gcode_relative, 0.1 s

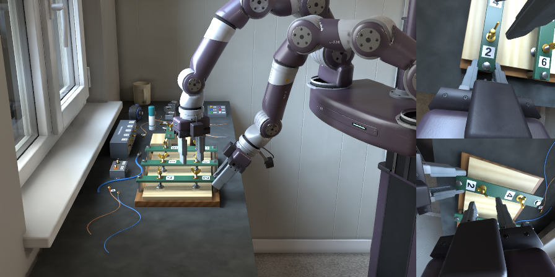R 483 -238 121, 0 0 -100, 100 5 0, 43. L 420 -194 55, 57 -24 -79, -38 -92 0, 34. Base. Camera 981 1051 687, -37 -86 -34, -92 39 0

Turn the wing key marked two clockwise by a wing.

T1 G91 G1 X-1.5 Y5.4 Z-0.9 A0.1 B0.1 C10.6 S42.7
T2 G91 G1 X0.0 Y0.0 Z0.0 A0.0 B0.0 C0.0 S0.0
